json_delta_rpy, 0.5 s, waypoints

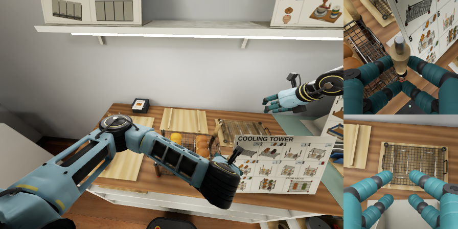R 562 -384 1189, 53 4 -85, 8 -100 0, 20, tips 18 -18 131, 19 18 131, -19 18 131, -19 -18 131. L 331 -176 1072, 50 -41 -76, -64 -77 -1, 14, tips 19 15 131, 19 -16 131, -19 -5 128, -19 7 128. Base. Head 6 44. Camera 135 6 1515, 71 8 -70, 10 -99 0

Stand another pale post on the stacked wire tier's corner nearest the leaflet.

{"right": {"position": {"x": 0.1, "y": 0.3, "z": 0.0}, "thumb": {"thumb_x": 0.0, "thumb_y": 0.3, "thumb_z": 0.0}, "index": {"index_x": 0.0, "index_y": 0.3, "index_z": 0.1}, "middle": {"middle_x": 0.0, "middle_y": 0.1, "middle_z": -0.1}, "ring": {"ring_x": 0.0, "ring_y": 0.3, "ring_z": 0.0}}, "left": {"position": {"x": -3.2, "y": -0.9, "z": -8.3}, "rotation": {"roll": 0.1, "pitch": -0.5, "yaw": 0.0}, "grip": 0.00, "thumb": {"thumb_x": 0.0, "thumb_y": -10.0, "thumb_z": -4.0}, "index": {"index_x": 0.0, "index_y": 17.1, "index_z": -7.0}, "middle": {"middle_x": 0.0, "middle_y": 7.1, "middle_z": -3.3}, "ring": {"ring_x": 0.0, "ring_y": -7.1, "ring_z": -3.1}}, "base": {"forward": -0.2, "left": 0.0, "turn_left": 0.0}, "head": {"pan": -0.1, "tilt": 0.0}}
